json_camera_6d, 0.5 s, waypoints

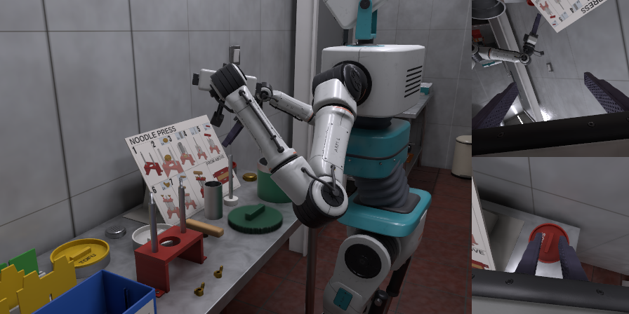R -34 -60 1666, -54 72 44, 36 -28 89, 32. L -25 -192 1095, -4 -15 99, -99 -14 -6, 128. Base. Camera 564, -1 -96 -29
{"right": {"position": [-0.034, -0.060, 1.666], "rotation": [-0.762, -0.639, 0.106, 0.358, -0.279, 0.891], "gripper": 0.032}, "left": {"position": [-0.025, -0.192, 1.095], "rotation": [-0.145, 0.978, 0.148, -0.989, -0.138, -0.058], "gripper": 0.128}, "base": [0.000, 0.000, 0.000]}

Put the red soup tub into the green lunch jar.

{"right": {"position": [-0.052, 0.001, 1.695], "rotation": [-0.754, -0.578, 0.312, 0.528, -0.252, 0.811], "gripper": 0.032}, "left": {"position": [-0.025, -0.192, 1.095], "rotation": [-0.145, 0.978, 0.148, -0.989, -0.138, -0.057], "gripper": 0.128}, "base": [-0.001, 0.000, 0.000]}
